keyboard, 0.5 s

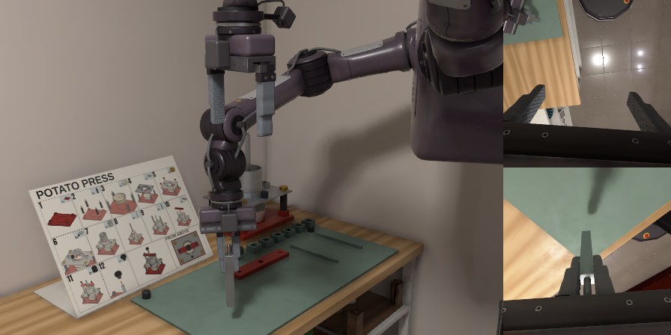R -50 469 982, 3 99 -16, 99 0 15, 15. L -18 133 750, 0 100 0, 57 0 -82, 110. Base. Camera 615, 0 26 97, 100 1 0

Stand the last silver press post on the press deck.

R> d9 r83 w66 i3 e20 l1 x15
